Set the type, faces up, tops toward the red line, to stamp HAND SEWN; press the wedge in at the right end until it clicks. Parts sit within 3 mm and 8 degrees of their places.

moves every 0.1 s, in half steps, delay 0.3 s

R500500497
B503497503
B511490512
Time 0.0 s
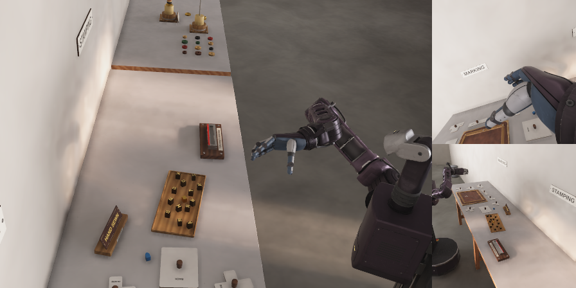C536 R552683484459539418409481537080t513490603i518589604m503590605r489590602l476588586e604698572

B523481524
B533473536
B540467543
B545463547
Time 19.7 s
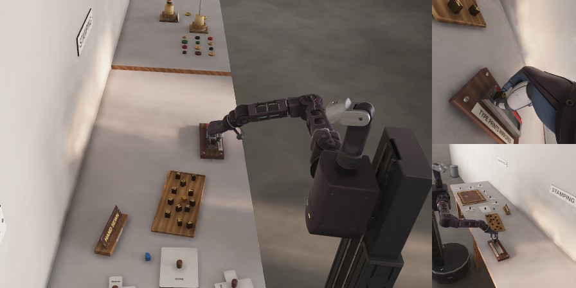C536 R523788651494594534400497493006t513525605i513551606m506537555r492535548l482535544e612728632

hold
R501500497t501505499i501495499
Rt500501500i500499500
Rt500498500i500502500
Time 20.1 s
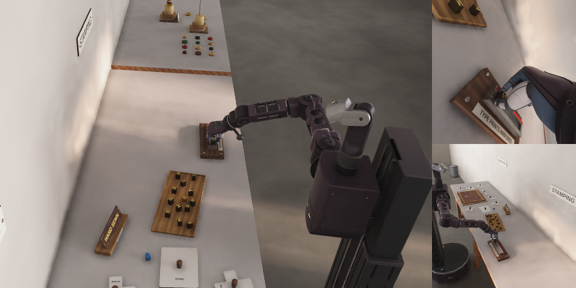C536 R523788650494594534400497493006t513525605i513551606m506537555r492535548l482535544e612728632

R501496497t501495500i500503500
R501484497t501493500i500506499m500500502r500500501l500500501
R499468494t501495499r500498503l500500502
R493462465500506500500t500499499i500503499m500498504r500499505l500498504
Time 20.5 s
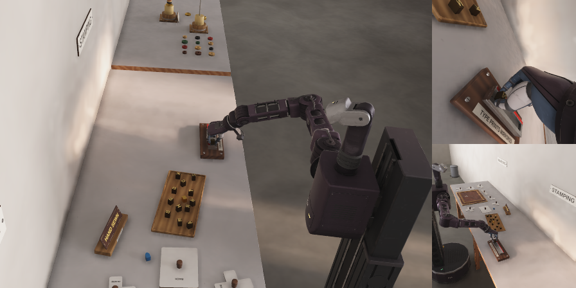C536 R523788650494594534400497493009t513524605i513554606m506537555r492535548l482535544e612728632

R486462433500514500500m500500505l500499502
R478474404500522500500m500500505r500499503l501498503
R475486385499528498500r500500502l501499502
R474496379499532498500l501499502
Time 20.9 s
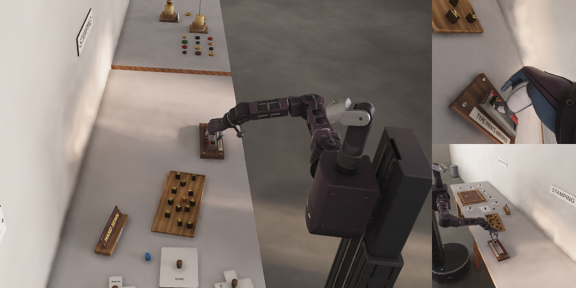C536 R522781644496594534400497498014t513520604i513558605m506536559r492534552l482534547e612727632

R473498381500534500500r500500501
R478500401500530500500r500500501l500500501e411494485
R484500421497524499500r500500501l500500501e423492481
R485500431497520499500
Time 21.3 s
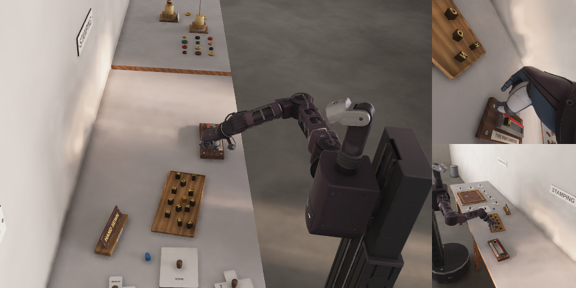C536 R517779619504594534402497520014t513520604i513558605m506536562r492534554l482532549e597727631

R484502425497520499500
R482500413499526498500e388388434
R480494404502532499500e377368404
R479494398502536499500e383394380
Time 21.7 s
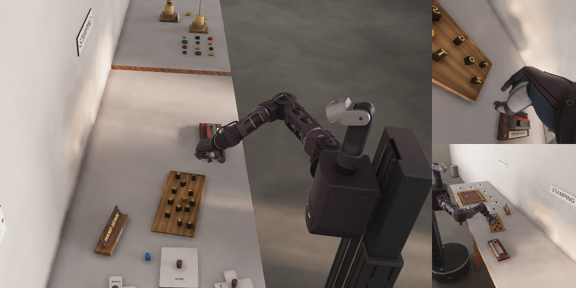C536 R513780603509594531406498535014t513520604i513558605m506536562r492534555l482532550e580723626

R477504388500534500500e392432369
R478514395498528501500e412470376
R483526405497524499500e431488387
R488536432497518499500e451496404
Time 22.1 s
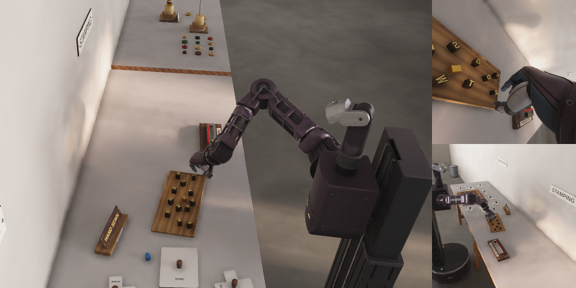C536 R509780582517594529417497556014t513520604i513558605m506536562r492534555l482532550e555701602

R492540454500512500500e464502422
R496536475500508500500e478510453
R499526489
R501514497500502500500
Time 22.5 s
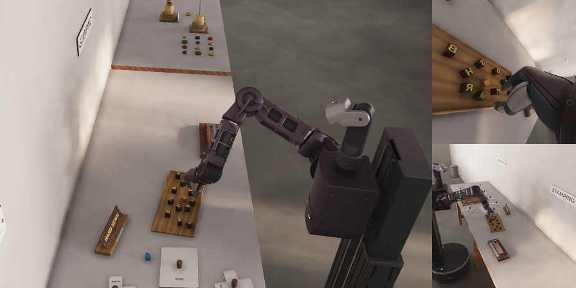C536 R506787567521594526426498567014t513520604i513558605m506536562r492534555l482532550e543700581

hold
hold
hold
hold
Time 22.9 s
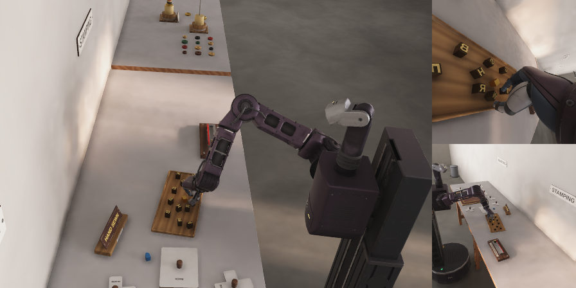C536 R505791565522594525428498569014t513520604i513558605m506536562r492534555l482532550e542702578

R501508497
R501518497498498501500
R500522496
R501520497
hold
R502502499
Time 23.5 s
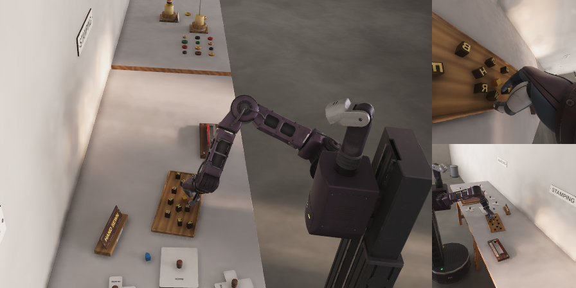C536 R505793565521595525427499569014t513520604i513558605m506536562r492534555l482532550e541704578

hold
hold
hold
hold
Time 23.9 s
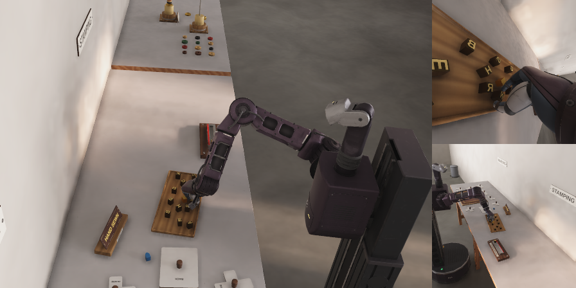C536 R505795565521595525427499568014t513520604i513558605m506536562r492534555l482532550e540705578

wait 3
Rt500504500i500497500
hold
Ri500497500
Rt499503500i500496500
Rt499503500
Ri500496500
Rt500499500i499500500
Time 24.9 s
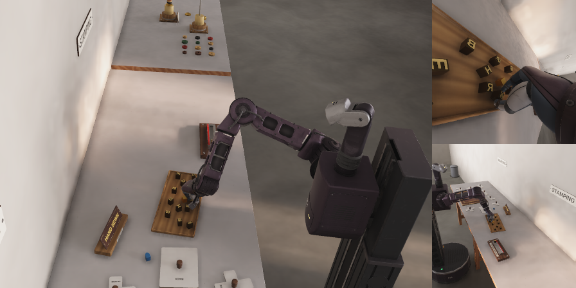C536 R505795565521595525427499568009t513524604i513555605m506536562r492534555l482532550e540705578

Rt501503499i501496499
Rt501506498i501494498m500500497r500500498l500500498
hold
Rt500507498i500494498r500500497l501500498
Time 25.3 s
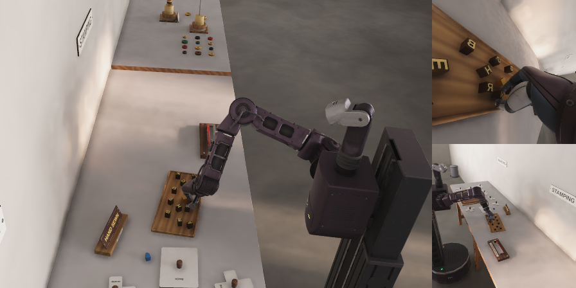C536 R505795565521595525427499568008t513524604i513553605m506536562r492534555l482532550e540705578

Rt500506499m500500497l501500498
Ri501494499r500500498
Rm500500497r500500498l500500498
hold
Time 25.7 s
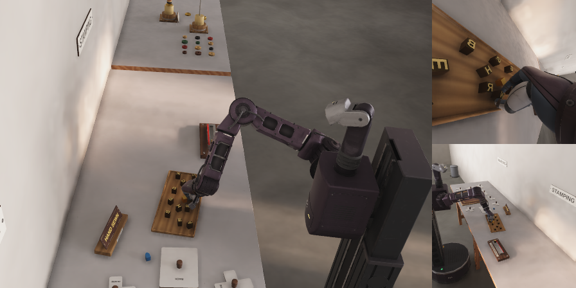C536 R505795565521595525427499568006t513526604i513552605m506537559r492534552l483532547e540705578

R504492498i501494498m500500498r500500498l500501499
R504478498
R503456505500496500500
R506434520500492500500
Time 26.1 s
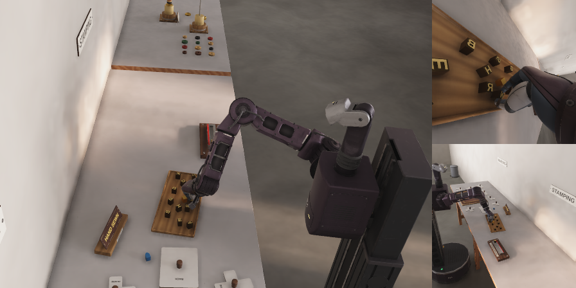C536 R505795565521595525427499568006t513526604i513552605m506537556r492533551l483533545e541705578

R511432548500486500500m500501499r499501499l500501499e543444550
R517444581502480499500
R522466605502474499500e573484608
R525484615500472500500e589520634
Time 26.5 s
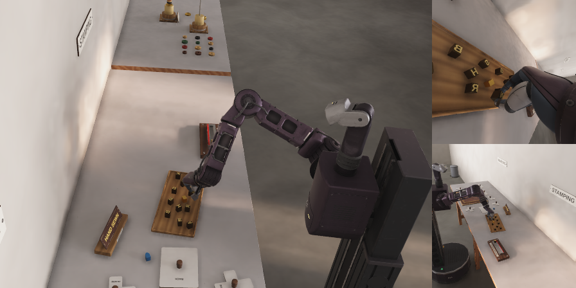C536 R506784570520595526423499564006t513526604i513552605m506537555r492534550l482534545e546696584

R525496615500470500500e603544636
R524498613500468500500r500501499e614560621
R525498611501468502500e627574608
R525498611501468502500e633590589
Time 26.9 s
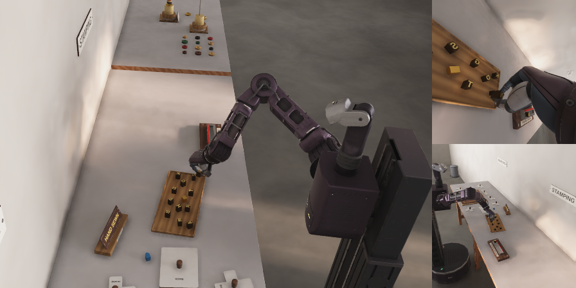C536 R511779594514595529412499547007t513526604i513552605m506538554r491534549l482534544e565698610

R525498615502468499500e637596569
R524500618502468499500e621586544
R524500618503468501500e603568526
R524498613503470501500
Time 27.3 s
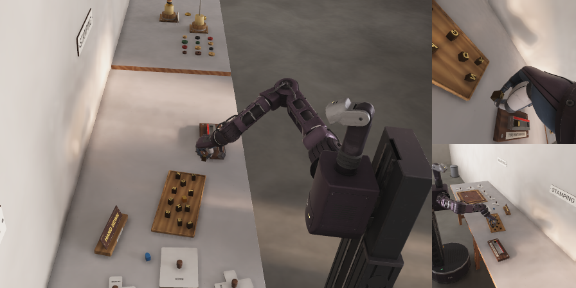C536 R515779618507595531403499525007t513526604i513552605m506538554r492535548l482534544e592716629

R523498607502474499500
R521502597500478500500
R516508579503484501500
R513512561503488501500
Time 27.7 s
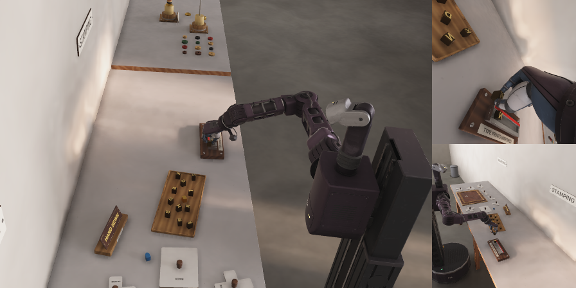C536 R520779643500595532400499504007t513526604i513552605m506538554r492535548l482534544e609726632

R508516534502492499500
R505518509
R502514495
R501506493t501507498
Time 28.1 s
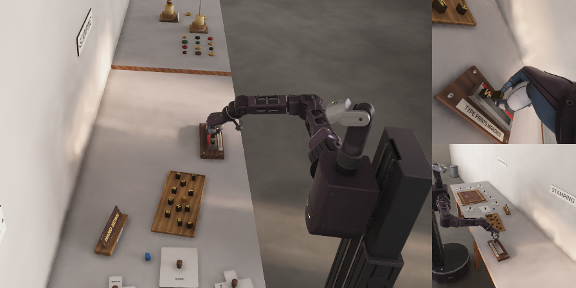C536 R523782656497595532400498495007t513526604i513552605m506538554r492535548l482534544e611728632

hold
hold
hold
hold
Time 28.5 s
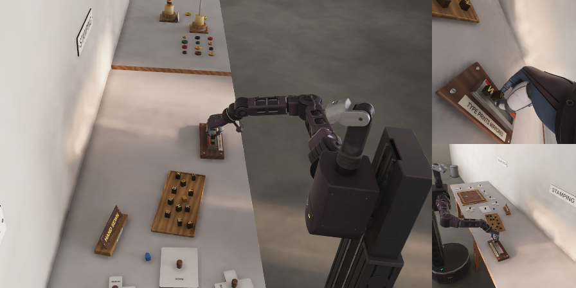C536 R523784656497594533400499494006t513526604i513552605m506538554r492535548l482534544e611728632

hold
hold
R498498496
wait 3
R501502497
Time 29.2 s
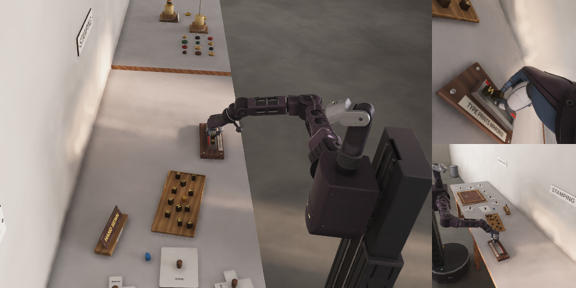C536 R523784656497594533400499494006t513526604i513553605m506538554r492535548l482534544e611728632

R501506497498500501500
R502508495
R502510495
R502510495
R499510494
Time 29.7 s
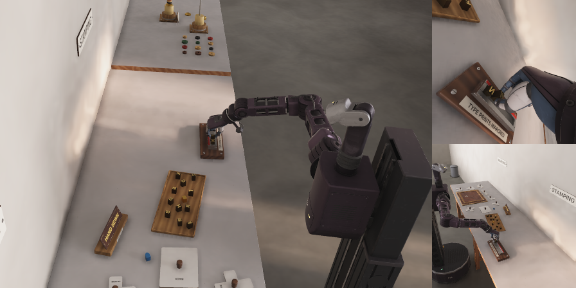C536 R523785656497595532400498494006t513526604i513553605m506538554r492535548l482534544e611728632

R499508494
R502506495
hold
R501500497
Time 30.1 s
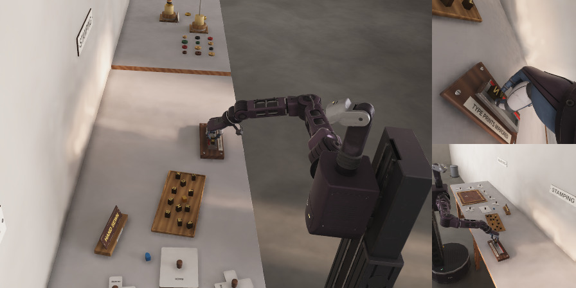C536 R523787655497595532400498494006t513526604i513553605m506538554r492535548l482534544e611728632

hold
hold
Rt500503499i500496499
Rt500501500i500499500
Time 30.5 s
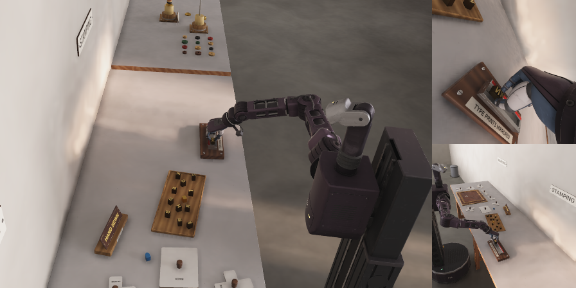C536 R523788655497595532400498494006t513526604i513553605m506538554r492535548l482534544e611728632

Rt500498500i500502500
R501494497t500496500i500504500
R501482497t500492500i500508500m500500501r500500501l500500501
R498470492500498500500t500492500i500508500m500499504r500498502l500500502
R493464468500490500500m500499506r500499505l500499503
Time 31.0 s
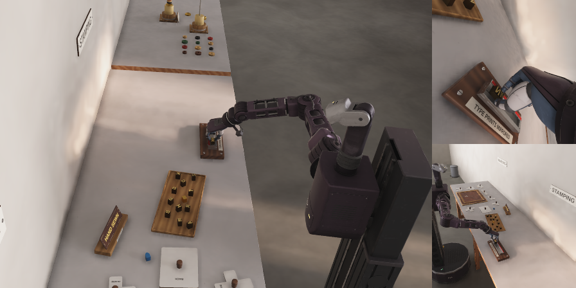C536 R523788655497595532400498494008t513525604i513554605m506538554r492535548l482534544e611728632

R486464438500480500500i500502500m499499506
R481476411500470500500m499500504l500500502
R478488396502464499500m500500503r500500502l500500501
R477494393502460499500r500500502l500500501
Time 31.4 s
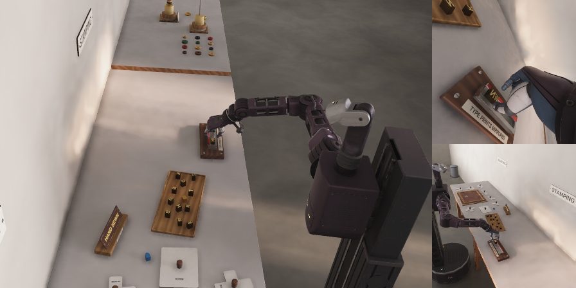C536 R522782650495595532401498489020t513517604i513562605m506536558r492534552l482534546e612728632

R477498393500456500500m500500501l500500501
R478500396498456501500l500500501
R478500399498454501500r500500501
R478500399500452500500
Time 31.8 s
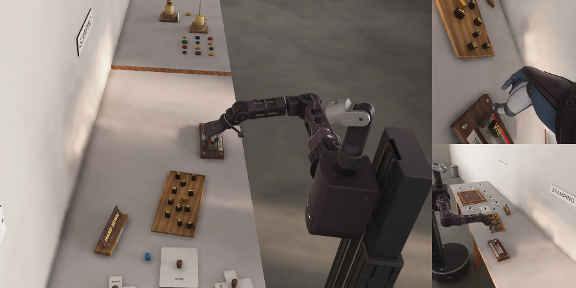C536 R517779629487594531407499463020t513516604i513562605m506536562r492534554l482534548e608726632

R479500403501452502500l501500501
R480500404500454500500l501499501
R479498405500454500500
R479500405500452500500
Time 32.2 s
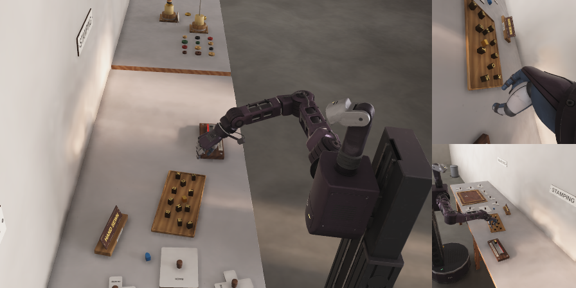C536 R512779608477594525425499434020t513516604i513562605m505536562r492534555l482534549e599723631

R479500405500452500500
R479500405499452503500
R479500403499454503500
R478500401500454500500
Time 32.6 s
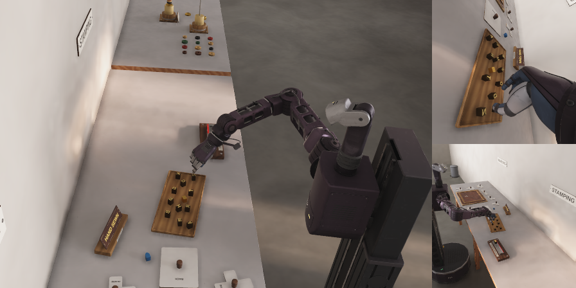C536 R507779588470594516452499412020t513516604i513562605m505536562r492534556l482533550e586721628

R478500399500454500500
R478502399500456500500
R478506399501458502500e425510446
R478516408499464503500e431512443
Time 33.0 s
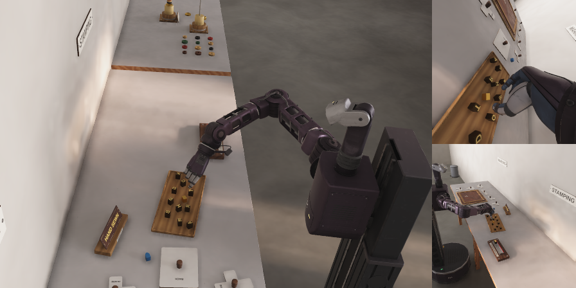C536 R502779567466594504484499401020t513516604i513562605m505536562r492534556l482533550e571722621

R482526421498470501500
R488536441500476500500
R492538462501482502500
R496534479499488503500
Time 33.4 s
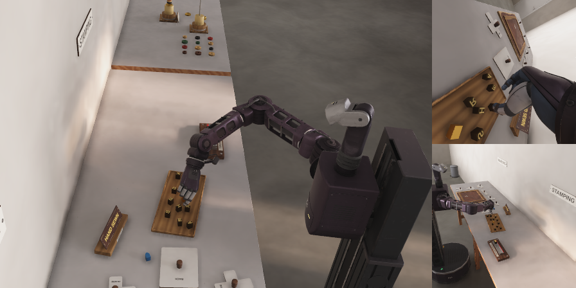C536 R497782547466594494513499401020t513516604i513562605m505536562r492534556l482533550e556725609

R501524493500492500500
R504512498
R501504497
hold
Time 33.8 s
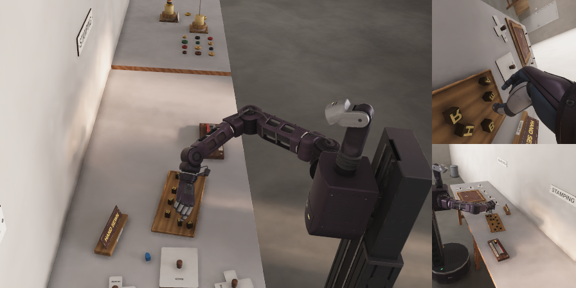C536 R495790539466594490525499403020t513516604i513562605m505536562r492534556l482533550e552731604

hold
R502498499
hold
hold
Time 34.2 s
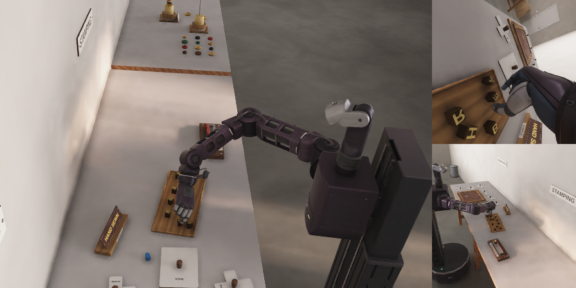C536 R495791539467594490526499404020t513516604i513562605m505536562r492534556l482533550e552731604

R502508499498504501500t500504500i500496500
R502518499498508501500
R504522498500508500500i500495500
R504518498t500503500i500495500
R502510499t500503500
Ri500495500
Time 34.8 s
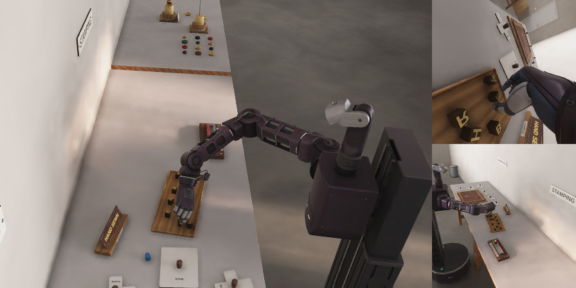C536 R496794540466594491522498403015t513520604i513559605m505536562r492534556l482533550e552733604

Rt500503500i500495500
Rt500503500i500495500
Rt499503500i500495500
Rt500499500i500499499
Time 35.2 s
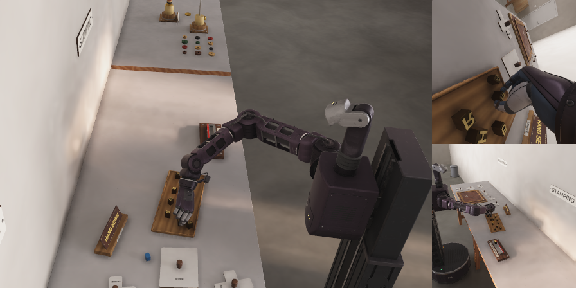C536 R496795540466594491522498402010t513522604i513554605m505536562r492534556l482533550e552734604

Rt500504499i501495498m500500499r500500499
Rt501507498i501493497m500500497r500500497l500500498
Ri501494498
Rm500500497
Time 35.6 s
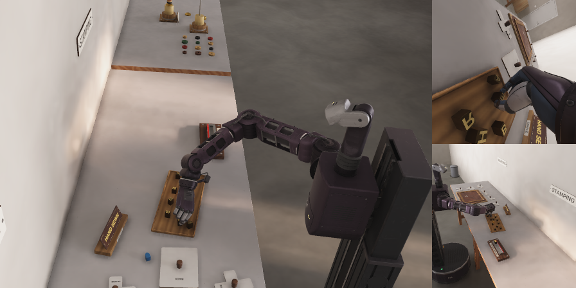C536 R496795540466594491522498402008t513523604i513551605m505536562r492534556l482533550e552734604

Rm500500497r500500498l501500498
Rr500500498
R501496497m500500497r500500498l501500498
R501484497
R503466501500502500500m500500498r500500498l500500498
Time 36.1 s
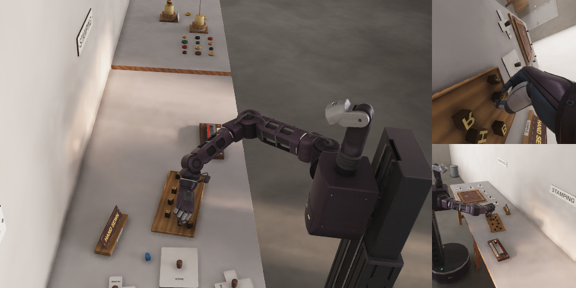C536 R496795540466594491522498402007t513524604i513550605m505537558r492534552l482533547e552734604

R507442514500510500500e515458521
R511430535500520500500e532448535
R519438567500530500500e554452553
R525460593500536500500e573468564
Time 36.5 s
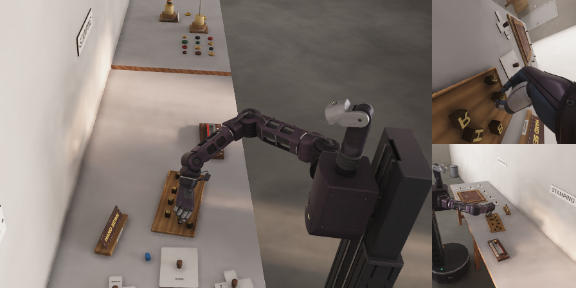C536 R496791540466594491520498402007t513524604i513550605m505537556r492533550l483533545e554729606

R526480604500540500500m500501499r500501499l500501500e578482561
R525492606500542500500e579490554
R525498602500544500500
R525498602500546500500
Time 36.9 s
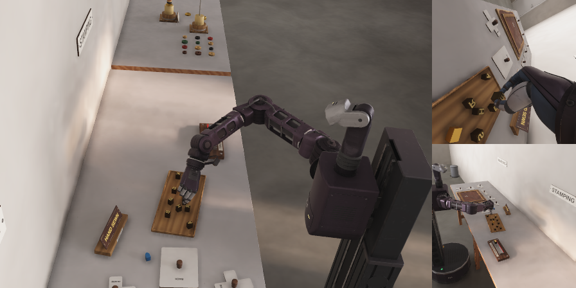C536 R499780556465594499497498400007t513524604i513550605m505537555r492533550l482533544e567722618

R523498598500546500500
R522500599502546499500r499501499l500501499
R521500597502548499500
R522500596502548499500
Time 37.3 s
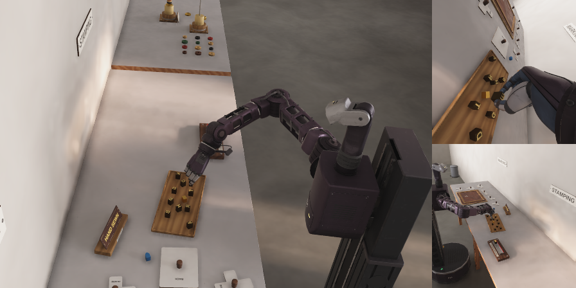C536 R505779579466594510465497406007t513524604i513550605m505538554r492534549l482534544e584722627

R522498596500548500500
R521498597500548500500
R522498599502548499500
R522500599502546499500
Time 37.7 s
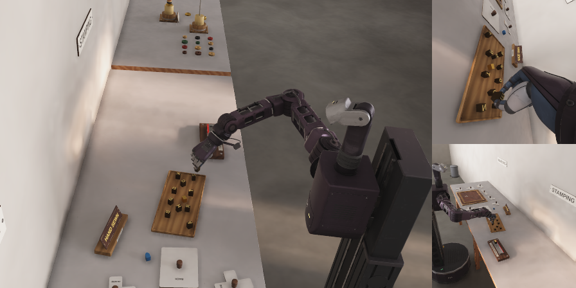C536 R509780601472594521435498424007t513524604i513550605m505538554r491535548l482535543e598724631

R521500602500546500500
R522498604500546500500
R522498605502544499500
R522500605502540499500
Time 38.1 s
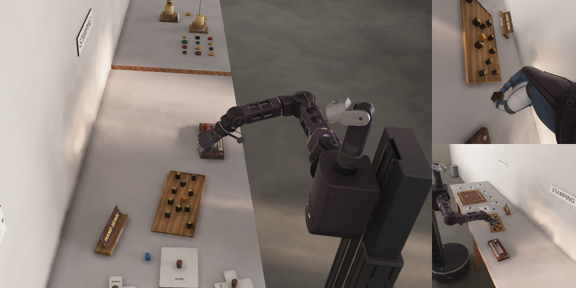C536 R514780622481594529413498450007t513524604i513550605m505538554r491535548l482535543e607726632

R522502599503536501500
R518504587503530501500
R514508571502524499500
R513514552500516500500
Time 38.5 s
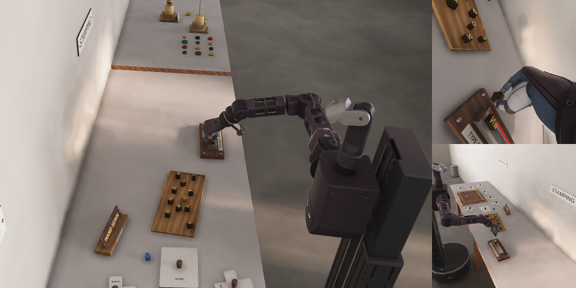C536 R519780645491594533402498480007t513524604i513550605m505538554r491535548l482535543e611727632

R507518523500508500500
R504520500
R500512491
hold
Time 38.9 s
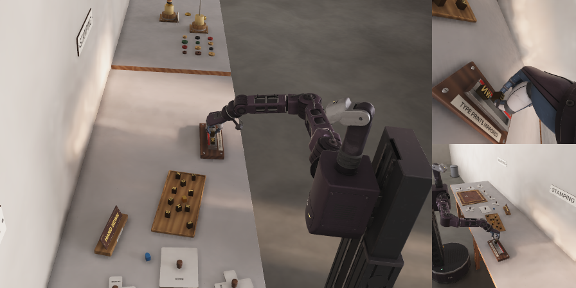C536 R522782659496594534400498495007t513524604i513550605m505538554r491535548l482535543e610727632

hold
hold
hold
R500500496501502502500
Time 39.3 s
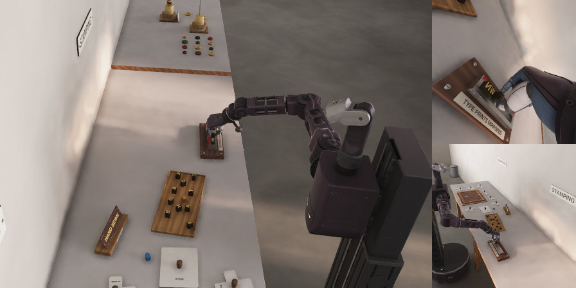C536 R523785659497594534400498495007t513524604i513550605m505538554r491535548l482535543e610727632

R498502496503504501500
R500504496502504499500
R499508494
R501510493
R501510493
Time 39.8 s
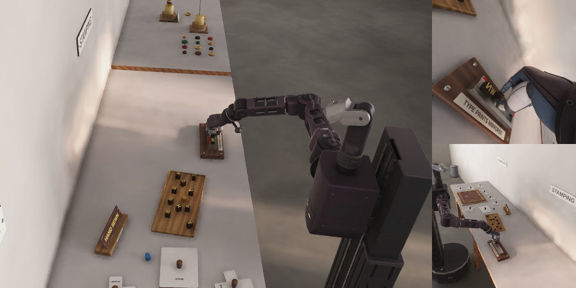C536 R522785659497594535400498497007t513524604i513550605m505538554r491535548l482535543e610728632

R501508493t502507498
R500506496
hold
hold
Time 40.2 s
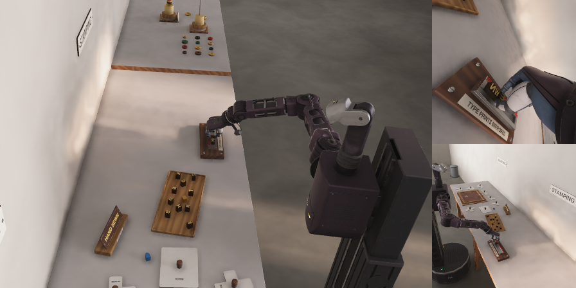C536 R522787658497594535400498498007t513524604i513551605m505538554r491535548l482535543e610728632

R500498496
hold
hold
Rt500503499i500497499
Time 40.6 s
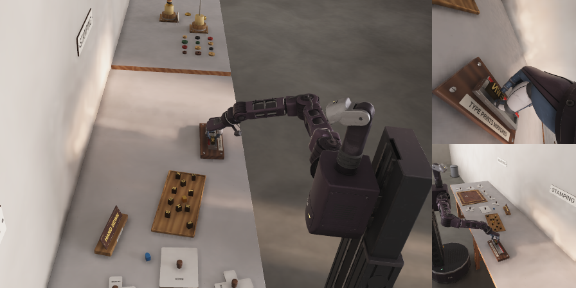C536 R522788658497594535400498498007t513524604i513551605m505538554r491535548l482535543e609728632

R501496497t501500500i500499500
Rt500498500i500502500
R501494497t500496500i500504500
R501484497t500492500i500510500m500500502r500500502l500500501
R499470494i500510500m500499503r500500503l500498502
R488464468500494500500t500496500r500499503l501498503
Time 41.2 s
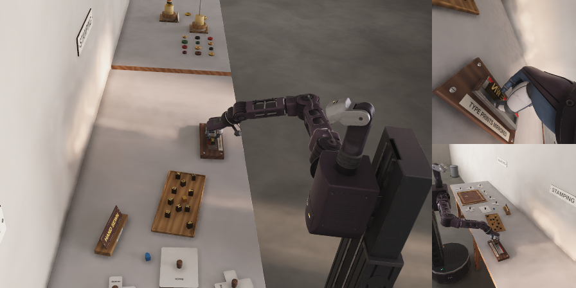C536 R522787658497594535400498497010t513522604i513553605m505538554r491535548l482535543e610728632

R476464436500486500500m500500505r501498503l500499502
R464474408500480500500m500500505r501498503l500500502
R458486391500474500500t500500501
R457496385500470500500r500501503l501500503
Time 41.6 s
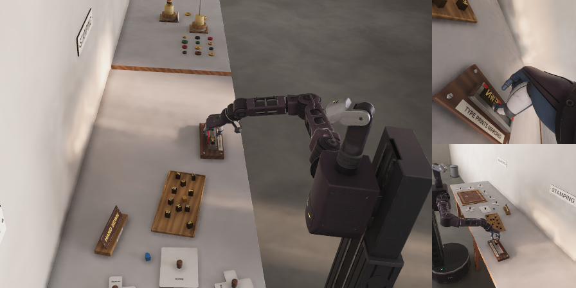C536 R520781651496594535400498493021t513516604i513562605m505537558r491534551l482533546e610727632

R457500385500468500500m500500501l501500503
R457500385500466500500
R458498387500466500500
R458498387500464500500
